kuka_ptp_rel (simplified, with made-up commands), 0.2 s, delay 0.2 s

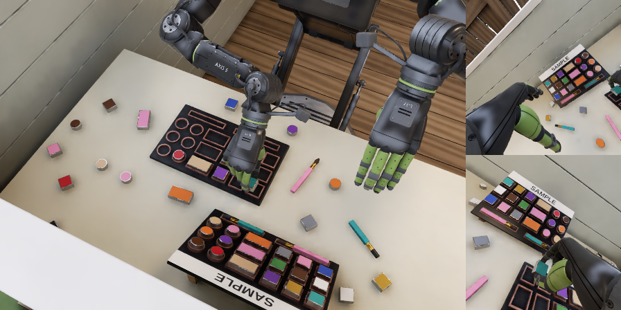R joints 61 12 -72 91 21 -79 74, 558 44 59, 14 13 -98, 99 -1 14, 14, tips 15 27 124, 15 67 125, 6 45 62, -11 42 56, -22 41 51. L joints 79 47 -44 102 61 -102 39, 529 264 293, 0 0 -100, -100 0 0, 96, tips 15 12 123, 21 -106 124, 4 -106 125, -13 -107 122, -28 -104 102. Torso joints 377. Base. Camera 1008 226 965, -47 -24 -85, -45 89 0

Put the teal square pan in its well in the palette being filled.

R: PTP_REL {A1 -0.26, A2 -0.05, A3 -0.17, A4 -0.06, A5 -0.64, A6 0.17, A7 0.37}
R: GRIP(0.0)
